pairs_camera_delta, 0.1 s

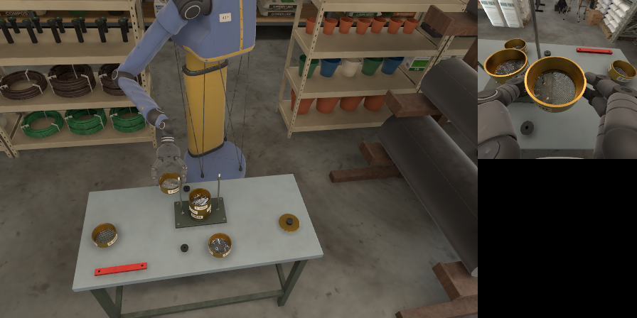R -328 102 1489, 8 98 -16, -98 5 -17, 98, tips 0 -64 176, 15 57 178, -15 55 178. Base. Camera 1345, 8 -68 -73

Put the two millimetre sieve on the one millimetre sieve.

position x=+44 y=-26 z=-3 rotation rx=+0.0 ry=+0.7 rz=+0.7 grip=-15 thumb thumb_x=+0 thumb_y=+18 thumb_z=+0 index index_x=+0 index_y=-16 index_z=-1 middle middle_x=+0 middle_y=-15 middle_z=-1 | base forward=+0 left=+0 turn_left=+0.0
